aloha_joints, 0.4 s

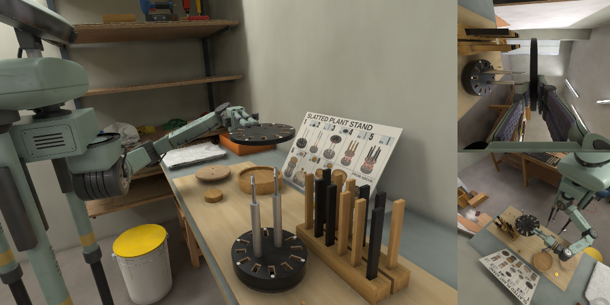R joints -80 79 70 104 16 70 -24, 650 14 1100, 3 -100 -3, 0 -3 100, 11. Torso joints 611. Base. Camera 398 -700 1272, 23 92 -31, 96 -27 -9
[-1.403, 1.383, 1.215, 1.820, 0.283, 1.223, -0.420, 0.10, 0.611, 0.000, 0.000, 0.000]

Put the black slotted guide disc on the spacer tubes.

[-1.250, 1.366, 1.230, 1.814, 0.268, 1.258, -0.394, 0.00, 0.611, 0.000, 0.000, 0.000]
